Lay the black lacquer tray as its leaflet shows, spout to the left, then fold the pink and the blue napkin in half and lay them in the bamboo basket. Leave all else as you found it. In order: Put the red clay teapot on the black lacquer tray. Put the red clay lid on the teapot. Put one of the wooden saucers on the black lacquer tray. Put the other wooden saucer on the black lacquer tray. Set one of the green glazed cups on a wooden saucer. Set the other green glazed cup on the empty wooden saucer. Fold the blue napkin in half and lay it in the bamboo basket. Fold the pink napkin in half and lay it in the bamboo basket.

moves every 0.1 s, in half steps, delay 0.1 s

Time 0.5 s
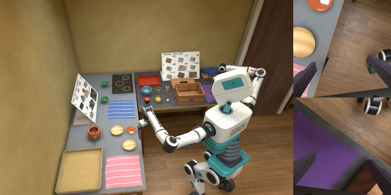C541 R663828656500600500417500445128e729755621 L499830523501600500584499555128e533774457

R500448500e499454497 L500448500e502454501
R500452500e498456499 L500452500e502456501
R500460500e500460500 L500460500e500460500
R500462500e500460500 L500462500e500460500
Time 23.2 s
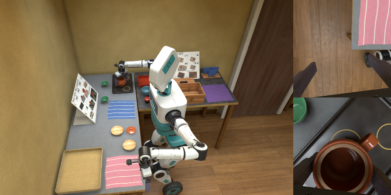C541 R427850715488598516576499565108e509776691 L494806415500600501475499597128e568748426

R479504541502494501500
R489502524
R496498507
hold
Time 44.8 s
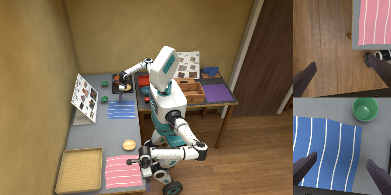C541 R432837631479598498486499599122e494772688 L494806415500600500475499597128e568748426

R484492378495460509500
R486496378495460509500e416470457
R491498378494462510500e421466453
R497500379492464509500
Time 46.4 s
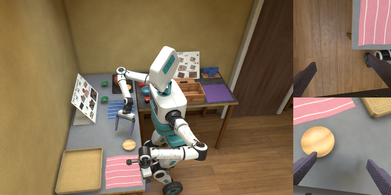C541 R451842533483588456407500536122e441765633 L494806415500600500475499597128e568748426

R546512418492474502500e490516432
R534508439495480502500
R518504469496488500500
R505500491
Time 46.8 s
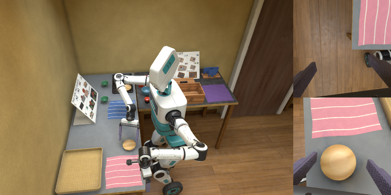C541 R461845515491585449401500517122e439768617 L494806415500600501475499597128e568748426

hold
hold
hold
hold
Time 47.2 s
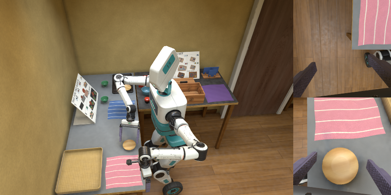C541 R462845514492585448401500515122e439769617 L494806415500600501475499597128e568748426

R501526498
R501550498
R501550498
R500536500
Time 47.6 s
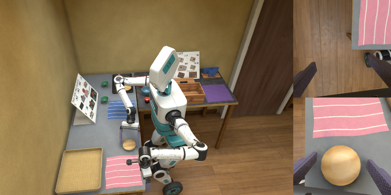C541 R462852514492585448401501515122e439773616 L494806415500600501475499597128e568748426

R500520500
R500508500
hold
R502500501500500500468
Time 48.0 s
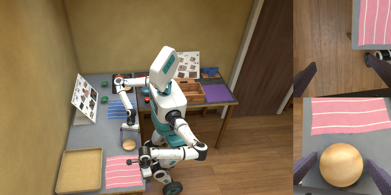C541 R462855514492585447401500515122e439777616 L494806415500600501475499597128e568748426

hold
hold
hold
hold
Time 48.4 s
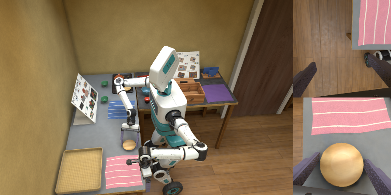C541 R462855514492585447401500515103e439777616 L494806415500600501475499597128e568748426

hold
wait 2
R485484519500510500500e500484516
R469470542502522501500
R451470567500532500500
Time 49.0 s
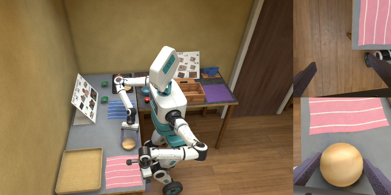C541 R460853517489585448402500520102e439776617 L494806415500600501475499597128e568748426

R435480583500540500500
R428486591500546500500e516494582
R428486591502546501500e519488573
R428486591502546501500e523490570
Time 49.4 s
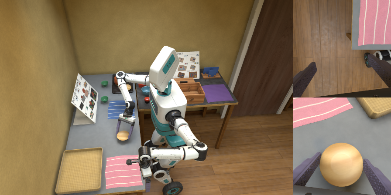C541 R447849535474585453413501549102e441773634 L494806415500600501475499597128e568748426

R428486591502546501500e525490567
R430488592500546500500e528492564
R432486593500544500500e532492562
R435486594502544501500e533492560
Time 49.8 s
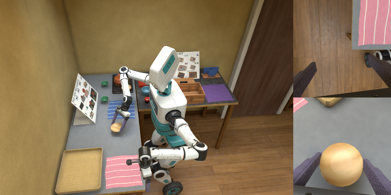C541 R430845557459585466438501578102e449771653 L494806415500600501475499597128e568748426

R439488596502544501500e534496554
R447488599502544501500e536498555
R454486603500544500500e541492550
R461486606500542500500
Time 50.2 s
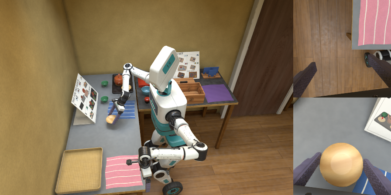C541 R419842576451585480463500593102e455770662 L494806415500600501475499597128e568748426

R467488608502542501500
R473488609502544501500
R479486610502544501500
R487486612503542499500
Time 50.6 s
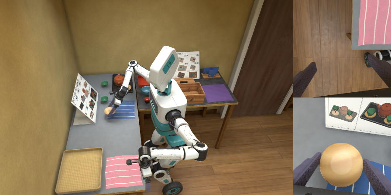C541 R412839603447585499498500600102e469770675 L494806415500600501475499597128e568748426

R495486612501542498500
R504488612500542500500
R511488612502542501500
R518486611502542501500
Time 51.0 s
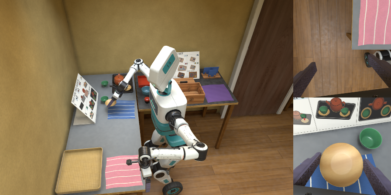C541 R412837625449585513526500597102e478770682 L494806415500600501475499597128e568748426

R522486611500542500500
R528488610502542501500
R532488610503544499500e558508519
R532486610501544498500e558512514
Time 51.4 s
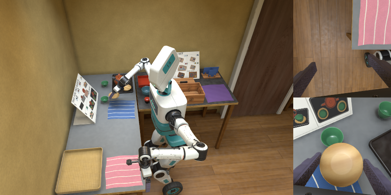C541 R418834649455585529555500584102e493771688 L494806415500600501475499597128e568748426

R532486610500544500500e556512511
R532486610502544501500e551510508
R532486610503544499500e543512506
R532486610501546498500
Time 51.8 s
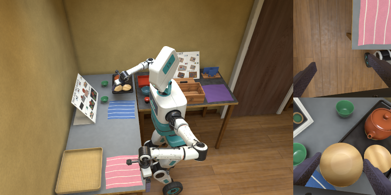C541 R425831673467585542579501561102e505774691 L494806415500600501475499597128e568749426

R532488610500546500500
R531486612502546501500
R531484612503546499500
R529484612503548499500
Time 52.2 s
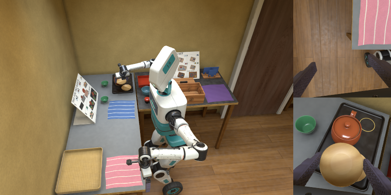C541 R433827700486585551597500526102e513775692 L494806415500600501475499597128e568748426

R527484611502548501500
R527484611502548501500e485504498
R525484610502548501500
R523486609503546499500
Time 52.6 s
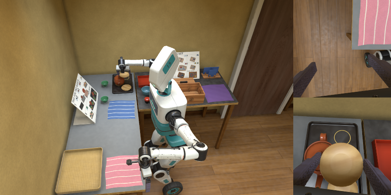C541 R439825721503585552600500494102e512775691 L494806415500600501475499597128e568748426

R523492607503546499500
R523510602503544499500
R520534591503538502500
R510566563503526502500
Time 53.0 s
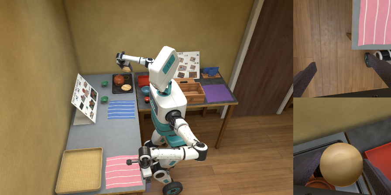C541 R445827746523585547590499457102e501772690 L494806415500600501475499597128e568748426

R500590532502514501500
R495586513
R496566503
R498536499
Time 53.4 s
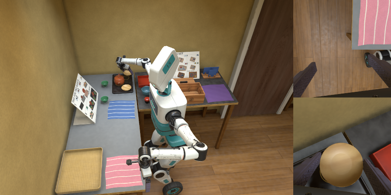C541 R445843751526585546587500451102e495772689 L494806415500600501475499597128e568748426

R498512499
hold
hold
R473512499
R454526497503500499500
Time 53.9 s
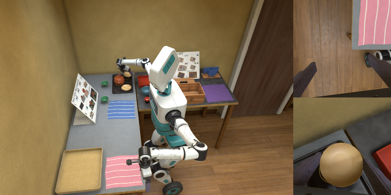C541 R445846751525585546588500452102e495772689 L494806415500600501475499597128e568748426

R463536497
R484536500500500500512
R497522501
hold
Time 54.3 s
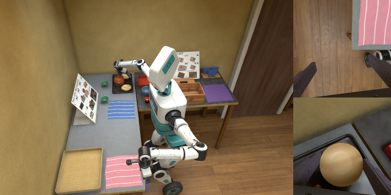C541 R438853750526585546587500451102e484774684 L494806415500600501475499597128e568748426

hold
hold
hold
R498468499500498500500
